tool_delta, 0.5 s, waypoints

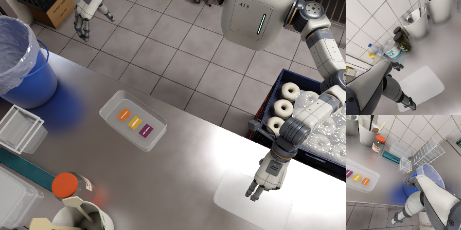R -283 741 657, 0 100 0, -73 0 -68, 96, tips 15 -12 123, 21 106 124, 4 106 125, -13 107 122, -28 104 102. L 234 888 166, 0 100 0, 46 0 89, 96, tips 15 12 123, 23 -106 124, 6 -106 125, -10 -40 66, -21 -39 60. Camera 1926, -3 92 40, 100 4 0

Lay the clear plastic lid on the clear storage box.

R500500500500500500500 L464465596502500500500t500500500i500500500r500500500l500500500
